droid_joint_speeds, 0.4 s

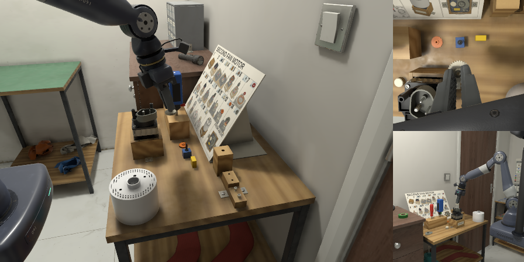R joints -22 25 90 -2 49 7, 506 172 187, 26 7 -96, 28 -96 1, 10. Torso joints 476. Base. Camera 435 -463 468, 20 85 -50, 97 -23 -1

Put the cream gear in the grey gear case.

[-0.43, -0.23, 0.26, -0.12, -0.02, 0.42, 1.00, 0.000, 0.000, 0.000, 0.000]
